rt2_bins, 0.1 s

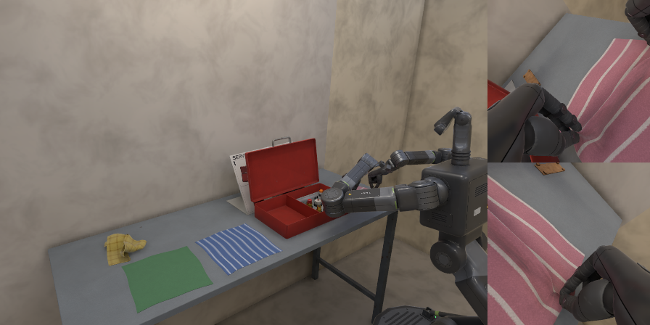R 484 -111 20, 0 0 -100, 97 25 0, 0, tips 13 41 124, 17 50 125, 6 44 65, -9 41 58, -21 41 52. L 469 89 60, 0 0 -100, -97 24 0, 0, tips 14 -41 125, 24 -50 126, 6 -51 125, -10 -43 56, -22 -42 51. Base. Camera -538 1387 782, 79 -50 -34, -54 -84 -1

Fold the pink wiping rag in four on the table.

0 127 127 132 128 128 128 255 128 128 128 128 128 128 128 128 128 128 128 128 128 129 127 128 128 128 128 128 128 255 128 128 128 128 128 128 128 128 128 128 128 128 128 128 128 128 128 128
